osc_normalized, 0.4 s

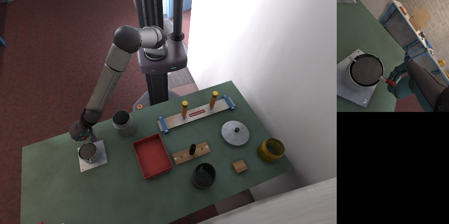R 449 -445 77, -16 -3 -99, 16 -99 0, 10, tips 15 33 124, 23 57 125, 6 58 125, -10 43 56, -22 42 51. Base. Camera 926 -69 987, -51 8 -86, 18 98 -2

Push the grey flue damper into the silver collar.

[-0.007, 0.001, -0.116, 0.046, -0.194, 0.006, 1.00, 0.000, 0.000, 0.000, 0.000, 0.000, 0.000, 0.000, 0.000, 0.000, 0.000, 0.000, 0.000, 0.000, 0.000, 0.000, 0.000, 0.000, 0.000]
